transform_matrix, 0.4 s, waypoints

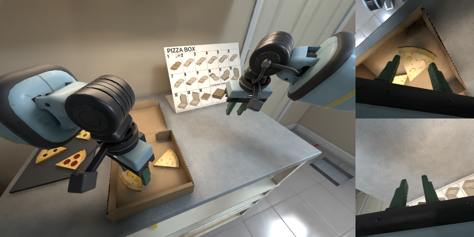R 593 -183 104, 31 1 -95, -1 100 1, 30. L 376 119 53, 0 0 -100, 45 89 0, 60. Base. Head 3 39. Camera 224 4 361, 78 4 -63, 5 -100 0
right matrix: -0.952 -0.008 0.308 0.593 -0.005 1.000 0.010 -0.183 -0.308 0.008 -0.951 0.104; gripper: 0.030
left matrix: -0.892 0.451 0.001 0.376 0.451 0.892 -0.004 0.119 -0.002 -0.003 -1.000 0.053; gripper: 0.060
base: 0.000 0.000 0.000
head: 0.048 0.680

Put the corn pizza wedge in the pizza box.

right matrix: -0.953 -0.004 0.302 0.594 0.001 1.000 0.014 -0.182 -0.302 0.013 -0.953 0.104
left matrix: -0.889 0.457 0.003 0.368 0.457 0.889 -0.006 0.123 -0.005 -0.004 -1.000 0.019; gripper: 0.074
base: 0.000 0.000 0.001
head: 0.047 0.679
